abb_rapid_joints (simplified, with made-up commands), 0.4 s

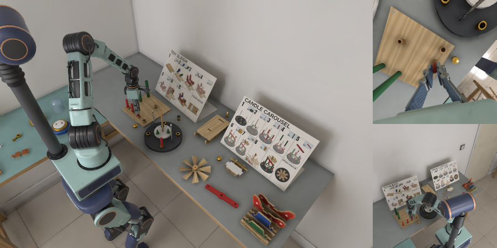R joints -54 37 -28 112 28 37 52, 416 240 74, 1 0 -100, -69 -73 -1, 12. Torso joints 391. Base. Camera -142 -784 1148, 47 50 -73, 73 -68 0
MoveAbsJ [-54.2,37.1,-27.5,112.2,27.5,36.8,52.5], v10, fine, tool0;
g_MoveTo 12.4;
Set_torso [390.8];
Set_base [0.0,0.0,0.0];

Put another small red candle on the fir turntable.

MoveAbsJ [-55.6,32.7,-29.9,112.5,24.6,40.8,53.8], v100, fine, tool0;
g_MoveTo 8.1;
